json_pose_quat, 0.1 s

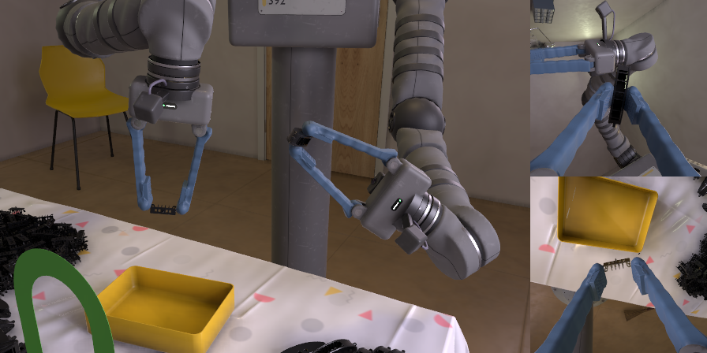R 595 -139 162, -4 -15 -99, 20 -97 14, 34. L 576 49 247, 3 -84 54, -14 53 83, 14. Camera 1203 93 436, -92 -14 -35, -15 99 0
{"right": {"position": [0.595, -0.139, 0.162], "rotation": [0.074, 0.992, 0.100, -0.026], "gripper": 0.034}, "left": {"position": [0.576, 0.049, 0.247], "rotation": [0.875, 0.478, -0.018, 0.068], "gripper": 0.014}}

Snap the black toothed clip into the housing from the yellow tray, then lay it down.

{"right": {"position": [0.581, -0.106, 0.219], "rotation": [0.145, 0.950, 0.271, -0.057], "gripper": 0.024}, "left": {"rotation": [0.875, 0.479, -0.018, 0.069], "gripper": 0.000}}
